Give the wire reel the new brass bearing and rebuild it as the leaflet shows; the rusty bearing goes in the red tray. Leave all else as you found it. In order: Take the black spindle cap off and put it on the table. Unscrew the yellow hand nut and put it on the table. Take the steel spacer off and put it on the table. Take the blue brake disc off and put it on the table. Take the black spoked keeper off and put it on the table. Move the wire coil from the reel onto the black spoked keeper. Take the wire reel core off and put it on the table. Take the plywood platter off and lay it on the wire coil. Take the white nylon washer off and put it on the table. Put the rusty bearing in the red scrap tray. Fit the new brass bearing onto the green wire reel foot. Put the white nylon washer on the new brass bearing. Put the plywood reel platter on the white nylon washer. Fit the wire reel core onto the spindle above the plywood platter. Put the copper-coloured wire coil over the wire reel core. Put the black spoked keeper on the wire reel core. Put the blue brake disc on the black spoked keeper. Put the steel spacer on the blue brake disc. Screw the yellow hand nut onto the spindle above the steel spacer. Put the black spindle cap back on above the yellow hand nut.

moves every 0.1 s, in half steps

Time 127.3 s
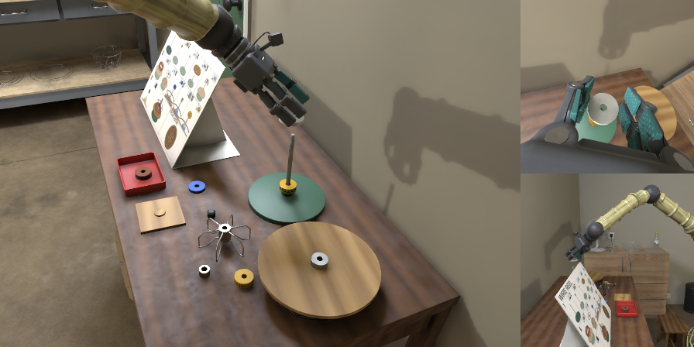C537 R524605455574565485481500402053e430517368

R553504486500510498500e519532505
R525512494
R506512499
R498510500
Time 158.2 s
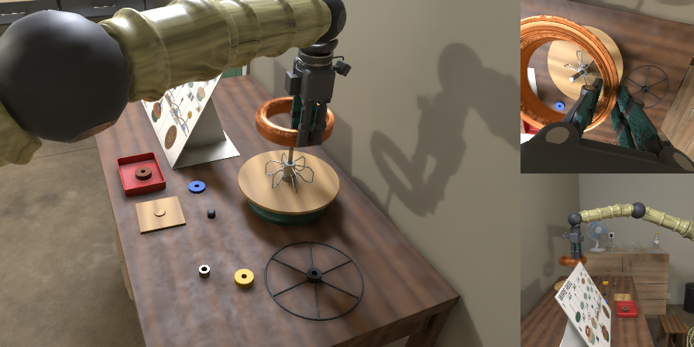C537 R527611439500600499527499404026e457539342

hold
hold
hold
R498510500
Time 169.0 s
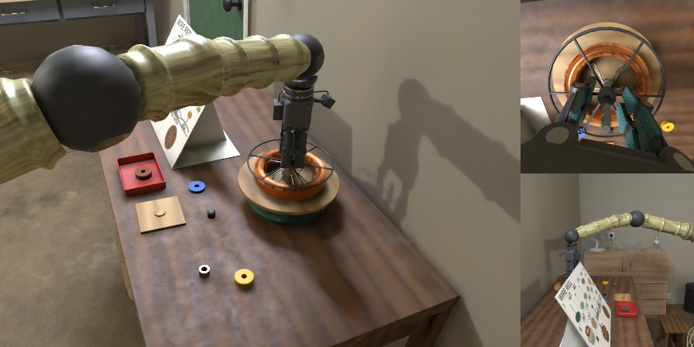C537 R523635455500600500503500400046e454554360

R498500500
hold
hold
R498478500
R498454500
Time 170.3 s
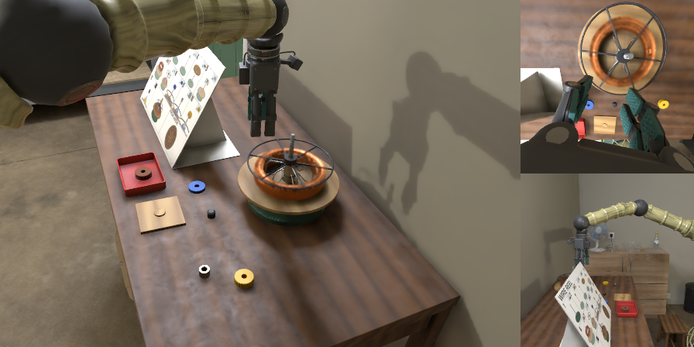C537 R502617458501600500512500401058e451535352

R405546512500488502500e499490490
R409554513500488502500e498496498
R413564513500488502500e497500506
R419572512500490500500e498506512
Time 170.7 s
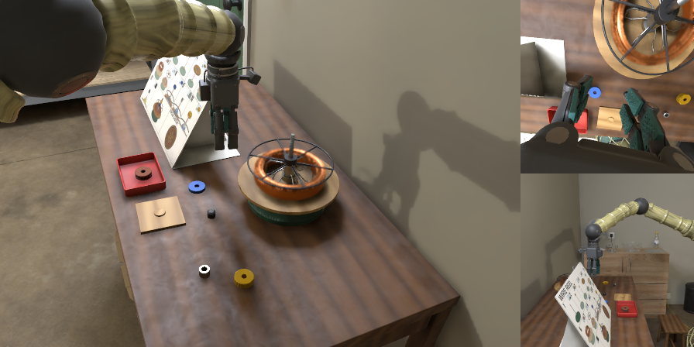C537 R482629461500600500522500402058e450533351

R430580510500490500500
R440586509500492502500
R456590508500494502500
R473588504
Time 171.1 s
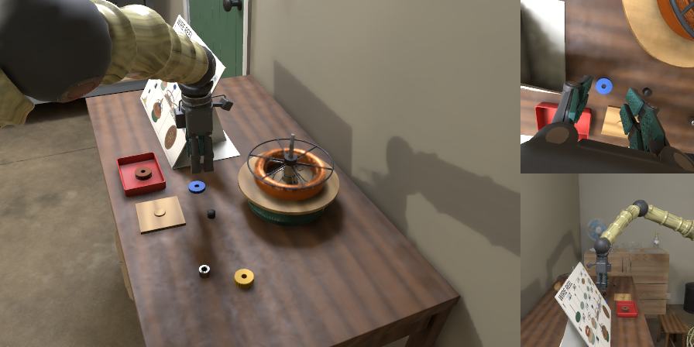C537 R469648462500600499527499404058e450537356

R486568502e508534513
R494542499502500500500
R498518500
R500504500
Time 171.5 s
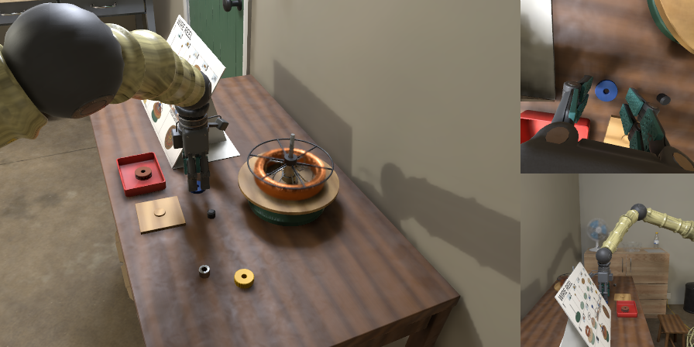C537 R467659462500600500528500404058e451543359

hold
hold
hold
hold
R500512500
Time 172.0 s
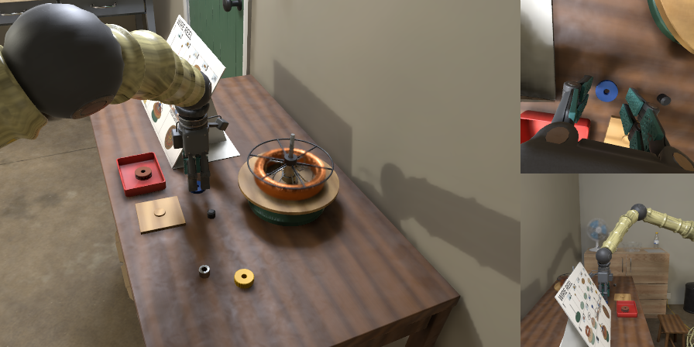C537 R467659463500600500528500404058e451543359

R500524500
R500526500
R500518500
R498508500
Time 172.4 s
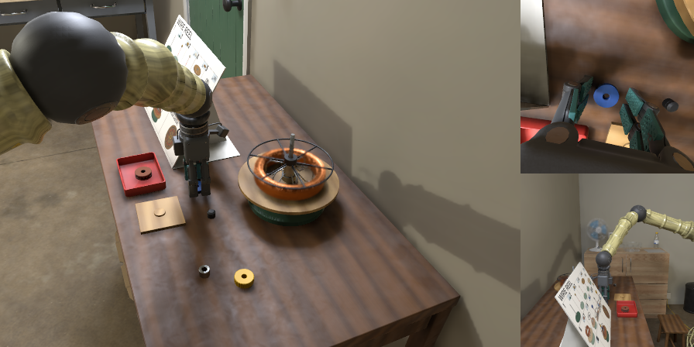C537 R467664462500600500528500404058e451545360

hold
hold
R500500500500500500473
hold
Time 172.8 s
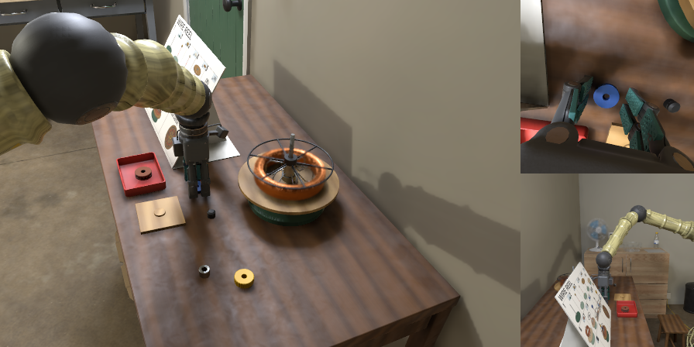C537 R467664462500600500528500404058e451545360

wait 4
R500500500500500500492
hold
hold
R500502500
hold
hold
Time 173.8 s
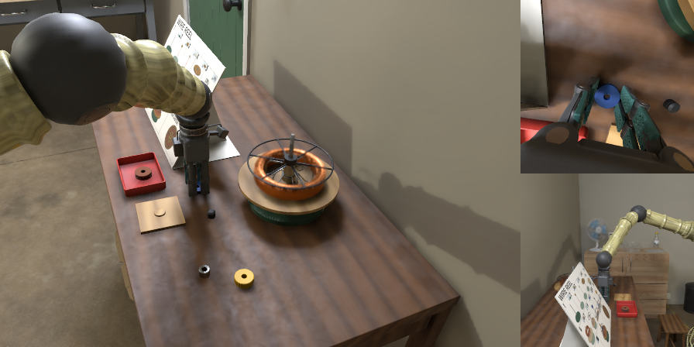C537 R467664462500600500528500404038e451546360

hold
hold
R500482500
R502460500
R506430499
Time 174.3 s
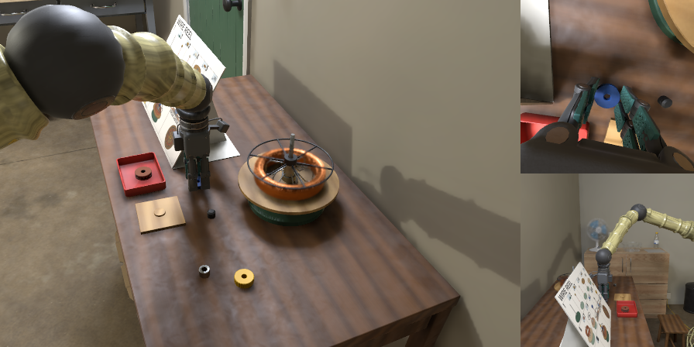C537 R467658462500600500528500404038e451543359

R512410498e496462475
R523404495e498466471
R533408493e498470475
R546410493e499474478
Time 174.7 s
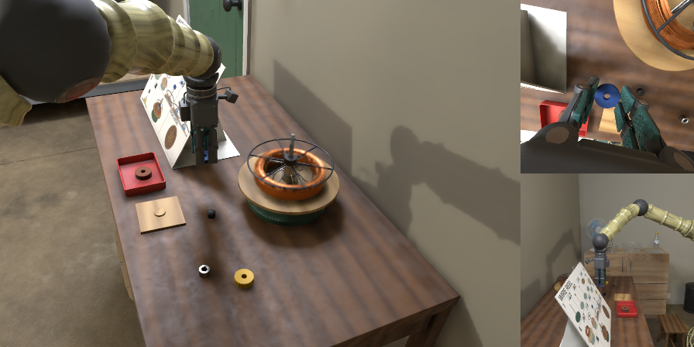C537 R474637461500600500528500404038e450535353

R552414491e499478482
R558420490500498500500e500484484
R564426489e502492488
R573432486e503498492
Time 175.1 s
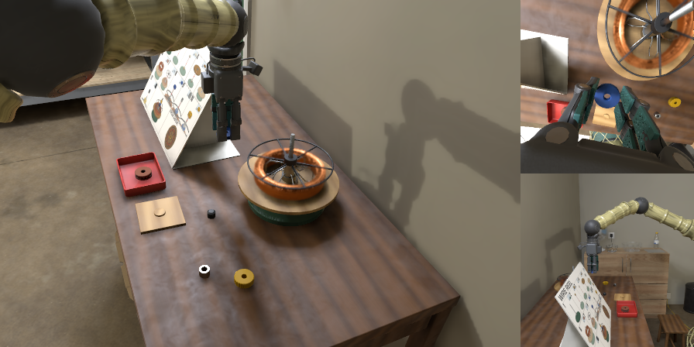C537 R487620459499600500529501404038e451532349

R577438485e503502496
R579444485e503510505
R583450486e502514510
R587464485498498498500e504524517
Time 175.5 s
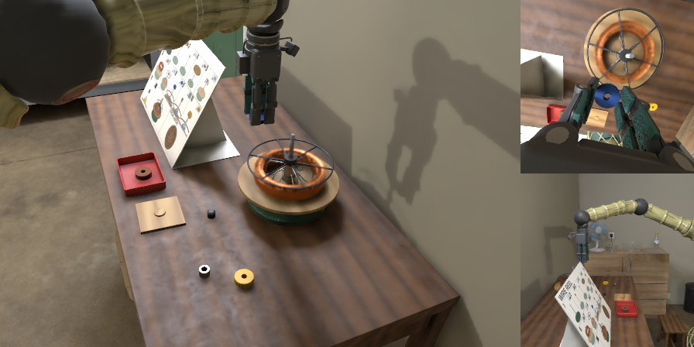C537 R506608456499600500529501404038e451534349

R585478484
R562502489
R535520495
R514522498
